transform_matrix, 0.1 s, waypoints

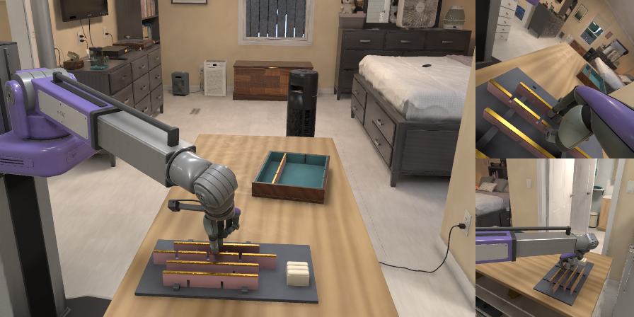R 635 -251 65, 0 0 -100, -18 98 0, 16, tips 14 32 122, 24 64 123, 6 63 123, -9 32 78, -18 33 70. Base. Camera 894 -1112 618, -22 91 -35, 97 24 0
matrix: -0.984 -0.181 0.001 0.635 -0.181 0.984 0.001 -0.251 -0.002 0.001 -1.000 0.065; gripper: 0.016; thumb: 0.014 0.032 0.122; index: 0.024 0.064 0.123; middle: 0.006 0.063 0.123; ring: -0.009 0.032 0.078; little: -0.018 0.033 0.070
base: 0.000 0.000 0.000

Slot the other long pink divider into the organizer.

matrix: -0.983 -0.181 0.002 0.635 -0.181 0.983 0.001 -0.251 -0.002 0.001 -1.000 0.046; thumb: 0.015 0.033 0.122; index: 0.023 0.064 0.123; ring: -0.009 0.032 0.077
base: 0.000 0.001 0.000
